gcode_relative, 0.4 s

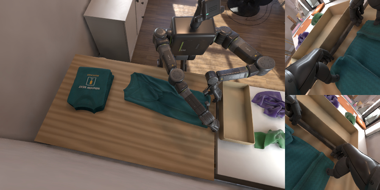R 624 110 23, -1 -8 -100, 19 98 -8, 46, tips 15 16 124, 21 78 126, 4 77 126, -13 78 122, -27 80 109. L 420 168 23, -5 -7 -100, -60 -80 9, 56, tips 15 -11 125, 21 -82 126, 4 -82 126, -12 -83 122, -27 -84 109. Base. Camera 842 -348 1070, -40 0 -92, 2 100 -1

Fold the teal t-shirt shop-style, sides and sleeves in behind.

T1 G91 G1 X0.4 Y-0.5 Z-4.8 A0.0 B0.0 C0.0 S45.8
T2 G91 G1 X0.1 Y-0.8 Z-5.1 A0.0 B0.0 C0.0 S55.8
